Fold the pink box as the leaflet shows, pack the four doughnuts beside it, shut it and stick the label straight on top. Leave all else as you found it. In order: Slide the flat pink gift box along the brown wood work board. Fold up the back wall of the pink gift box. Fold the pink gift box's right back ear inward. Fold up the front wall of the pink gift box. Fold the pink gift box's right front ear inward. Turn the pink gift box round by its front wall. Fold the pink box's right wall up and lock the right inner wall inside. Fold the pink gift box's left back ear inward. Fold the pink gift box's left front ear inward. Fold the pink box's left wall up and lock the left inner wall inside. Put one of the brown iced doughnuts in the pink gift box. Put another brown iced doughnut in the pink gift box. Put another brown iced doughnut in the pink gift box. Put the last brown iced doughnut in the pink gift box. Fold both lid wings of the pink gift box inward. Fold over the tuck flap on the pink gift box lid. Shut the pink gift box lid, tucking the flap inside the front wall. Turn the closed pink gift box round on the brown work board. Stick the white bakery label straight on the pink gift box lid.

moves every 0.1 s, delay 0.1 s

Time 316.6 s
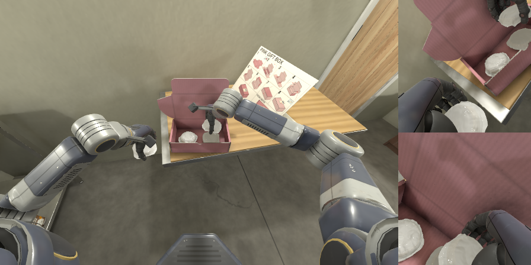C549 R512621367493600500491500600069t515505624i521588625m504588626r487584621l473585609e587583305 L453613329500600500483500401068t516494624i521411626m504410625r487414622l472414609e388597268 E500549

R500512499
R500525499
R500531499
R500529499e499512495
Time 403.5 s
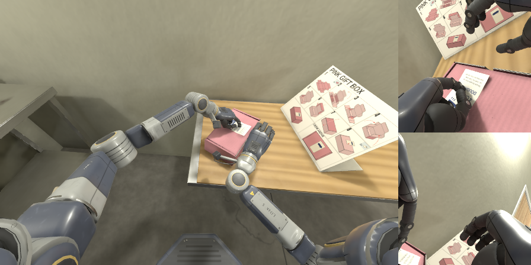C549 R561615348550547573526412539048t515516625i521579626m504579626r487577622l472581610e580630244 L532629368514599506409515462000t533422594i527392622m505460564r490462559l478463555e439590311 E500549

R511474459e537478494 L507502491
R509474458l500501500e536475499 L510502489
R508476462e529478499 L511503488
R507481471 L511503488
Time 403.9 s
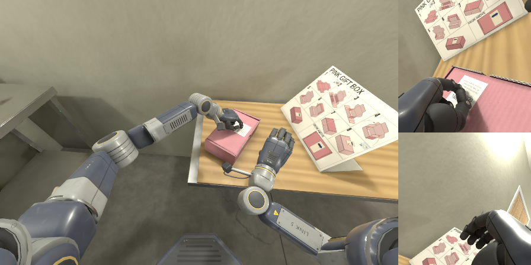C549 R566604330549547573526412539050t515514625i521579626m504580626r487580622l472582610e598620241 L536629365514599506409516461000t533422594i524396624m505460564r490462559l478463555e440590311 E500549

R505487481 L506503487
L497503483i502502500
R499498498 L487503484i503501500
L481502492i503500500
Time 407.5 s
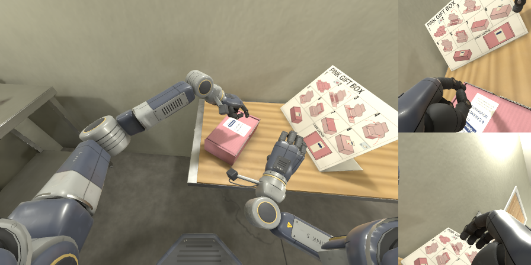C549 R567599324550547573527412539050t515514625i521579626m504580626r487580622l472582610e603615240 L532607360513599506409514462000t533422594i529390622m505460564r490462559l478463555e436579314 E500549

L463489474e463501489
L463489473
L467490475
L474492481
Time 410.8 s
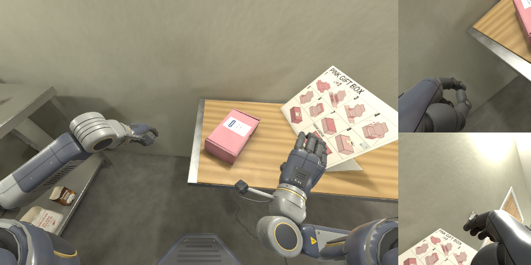C549 R570592312550547573526412539090t515494625i521599626m504599626r487599622l472599605e614601252 L452613331500600500483500402000t533423595i528390622m505460564r490462559l478463555e383590268 E500549

Lt485577523i494507503m499446555r497463560l498482549
Lt487560509i496505502m499436536r498435549l492444546
Lt491534498i498501501r499442522l493433520
Lt495517496l498457500
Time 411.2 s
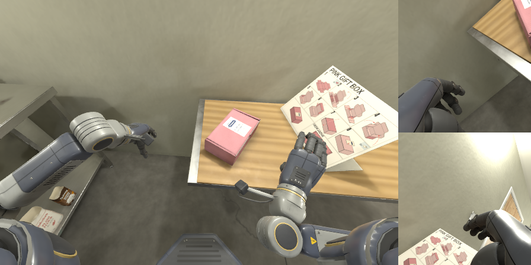C549 R570592312550547573526412539090t515494625i521599626m504599626r487599622l472599605e614601252 L452613331500600500483500402075t520495627i522396624m504414625r488430620l475444605e383590268 E500549

Lm500493499r500487498l500481494
Lr500492498
Ll500496498
Lm500499500
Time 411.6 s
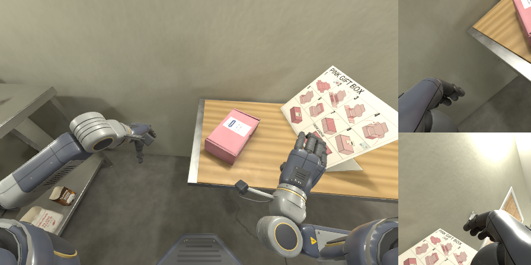C549 R570592312550547573526412539090t515494625i521599626m504599626r487599622l472599605e614601252 L452613331500600500483500402096t515511623i521396625m504394625r488396622l472398604e383590268 E500549

hold
hold
hold
hold
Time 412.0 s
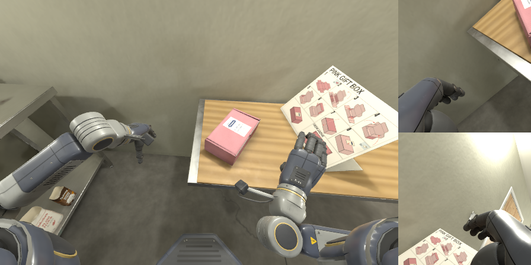C549 R570592312550547573526412539090t515494625i521599626m504599626r487599622l472599605e614601252 L452613331500600500483500402096t515512623i521396625m504393625r488394621l472396602e383590268 E500549

hold
hold
hold
hold
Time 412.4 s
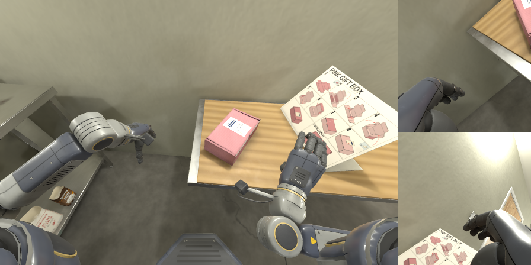C549 R570592312550547573526412539090t515494625i521599626m504599626r487599622l472599605e614601252 L452613331500600500483500402096t515512623i521396625m504393625r488394621l472396602e383590268 E500549

hold
hold
hold
hold
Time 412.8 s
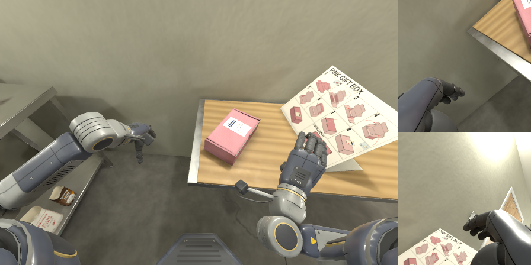C549 R570592312550547573526412539090t515494625i521599626m504599626r487599622l472599605e614601252 L452613331500600500483500402096t515512623i521396625m504393625r488394621l472396602e383590268 E500549

done
